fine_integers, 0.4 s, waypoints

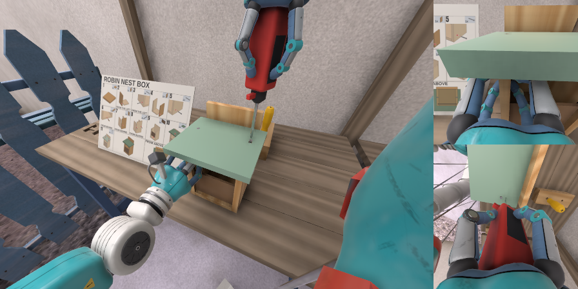R 289 -298 1199, -2 0 -100, -20 -98 1, 35, tips 0 -25 122, 26 0 122, 0 24 122, -23 0 122. L 391 -198 989, 43 -90 0, -64 -30 71, 16, tips 0 15 121, 15 0 123, 0 -15 123, -16 0 122. Base. Head -42 38. Camera 139 -57 1249, 59 -53 -62, -67 -74 0
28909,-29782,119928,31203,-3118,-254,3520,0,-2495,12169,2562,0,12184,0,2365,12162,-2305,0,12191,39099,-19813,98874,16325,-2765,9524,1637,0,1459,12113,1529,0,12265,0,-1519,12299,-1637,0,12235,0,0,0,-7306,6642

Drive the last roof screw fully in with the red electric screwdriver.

28928,-29827,120407,31212,-3108,-293,2059,0,1313,9173,-2346,0,7292,0,-2421,7262,2375,0,7307,39303,-20058,98848,16300,-2716,9635,147,-100,-1843,9312,-2868,0,6367,-100,2881,5999,3058,0,6947,17,0,3,-7299,6642
